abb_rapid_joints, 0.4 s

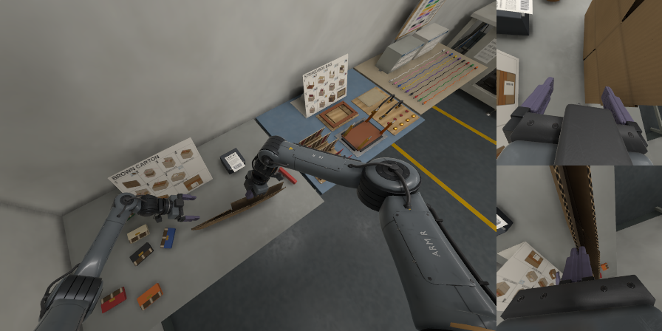R joints 74 14 -103 73 -62 10 37, 459 -6 291, -22 27 -94, -91 -40 10, 2. L joints 12 34 -17 64 -71 -5 1, 432 256 177, 13 -68 -72, -94 -31 11, 94. Torso joints 760. Base. Head 0 63. Camera 223 0 1033, 45 0 -89, 0 -100 0
T_ROB_R: MoveAbsJ [74.5,13.9,-103.2,73.0,-62.3,9.8,36.6], vmax, fine, tool0;
T_ROB_R: g_MoveTo 2.4;
T_ROB_L: MoveAbsJ [12.4,34.1,-16.9,64.2,-70.5,-5.3,1.5], vmax, fine, tool0;
T_ROB_L: g_MoveTo 94.0;
Set_torso [759.8];
Set_base [0.0,0.0,0.0];
Set_head [-0.1,63.1];

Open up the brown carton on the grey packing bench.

T_ROB_R: MoveAbsJ [75.2,10.6,-104.2,66.9,-63.7,14.1,35.6], vmax, fine, tool0;
T_ROB_R: g_MoveTo 0.0;
Set_base [-0.1,-0.1,0.0];
